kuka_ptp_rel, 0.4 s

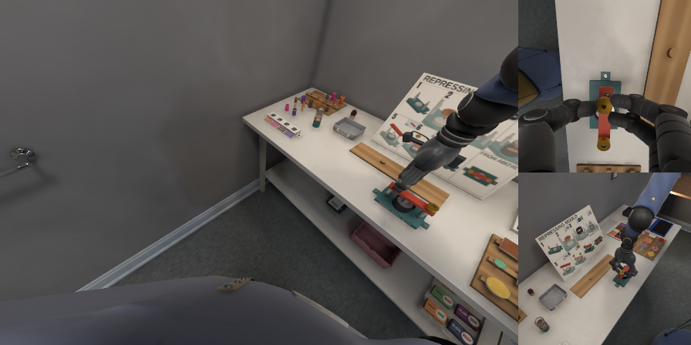R joints -31 136 27 133 -54 18 -160, 559 -336 96, 1 0 -100, 79 -61 1, 17, tips 0 -23 159, 15 17 159, -15 16 158. Torso joints 534. Base. Camera 128 15 545, 61 17 -77, 27 -96 0

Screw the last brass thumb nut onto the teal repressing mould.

PTP_REL {A1 0.51, A2 -0.25, A3 -0.27, A4 0.06, A5 -0.23, A6 0.27, A7 -0.32}
GRIP(1.7)
SET_middle({middle_x 0.0, middle_y 0.4, middle_z 1.1})
